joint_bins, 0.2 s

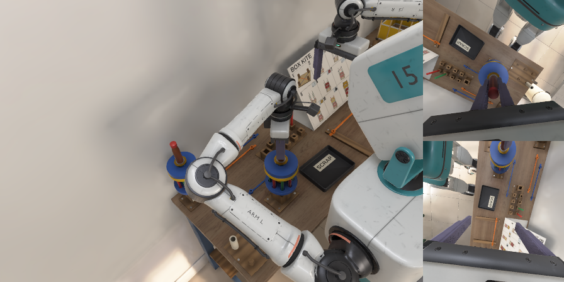R joints 145 41 -119 95 -50 98 -48, 411 -225 1115, 0 0 -100, 100 8 0, 128. L joints 116 20 -91 99 -65 94 -57, 390 36 1023, 0 0 -100, -68 73 0, 23. Torso joints 297. Base. Camera -44 459 1806, 60 -28 -75, -59 -79 -17

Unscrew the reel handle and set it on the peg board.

128 128 128 128 128 128 128 255 136 128 119 128 134 121 207 0 128 128 128 128
